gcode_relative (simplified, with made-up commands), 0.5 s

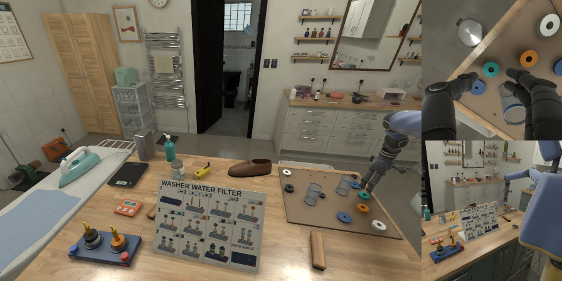R 631 -988 96, -1 1 -100, -28 96 1, 56, tips 0 -40 177, 15 38 178, -15 38 178. Base. Camera 144 -35 787, 83 -21 -51, -25 -97 -1

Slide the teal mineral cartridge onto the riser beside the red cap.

G91 G1 X-0.3 Y-3.1 Z-19.4 A0.0 B0.0 C0.0 S56.0
